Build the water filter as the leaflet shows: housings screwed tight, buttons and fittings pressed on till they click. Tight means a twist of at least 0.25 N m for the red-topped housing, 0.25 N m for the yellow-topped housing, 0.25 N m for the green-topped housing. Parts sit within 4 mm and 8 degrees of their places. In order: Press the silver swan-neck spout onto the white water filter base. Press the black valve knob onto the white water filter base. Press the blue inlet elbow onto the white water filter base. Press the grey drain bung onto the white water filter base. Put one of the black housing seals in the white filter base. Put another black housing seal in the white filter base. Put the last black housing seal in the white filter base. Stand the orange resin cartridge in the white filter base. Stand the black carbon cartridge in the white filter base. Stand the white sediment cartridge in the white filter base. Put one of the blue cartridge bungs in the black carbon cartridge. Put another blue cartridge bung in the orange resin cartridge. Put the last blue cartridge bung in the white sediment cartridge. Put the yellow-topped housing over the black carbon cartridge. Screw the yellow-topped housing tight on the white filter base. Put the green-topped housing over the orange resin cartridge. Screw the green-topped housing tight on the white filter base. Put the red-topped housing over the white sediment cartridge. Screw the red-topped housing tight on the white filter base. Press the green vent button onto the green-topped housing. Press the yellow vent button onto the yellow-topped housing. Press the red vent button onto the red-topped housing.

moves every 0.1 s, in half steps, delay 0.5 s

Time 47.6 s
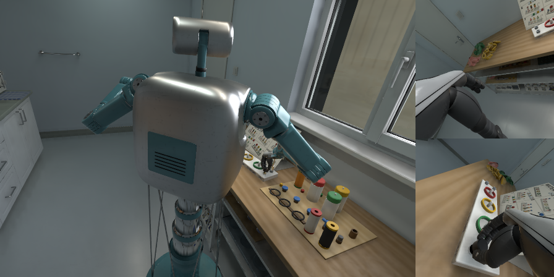C525 R596667513499600501477499597020t515528624i523562626m506563626e606604420 L411615560500600500461500408096t515512623i521394624m504394625e378599478

R500512500t501517496i499491497m501491496
R500512500t501514497i499492498m501492497
R500510500m500492496
R500510500t501517496
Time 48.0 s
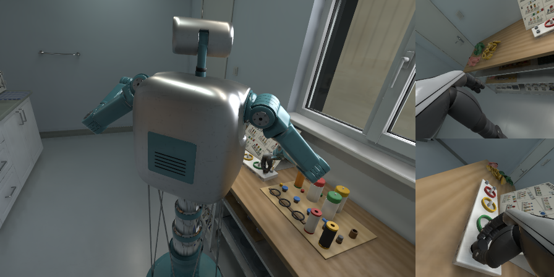C525 R596669513498600501477499597019t515528624i523562626m506563626e605604420 L411615560500600500461500408096t515512623i521394624m504394625e378599478

R502506499t501519495i498491497
R502502499t502521494m500492497
R502498499t502522493i498490496m500491496
R502496499
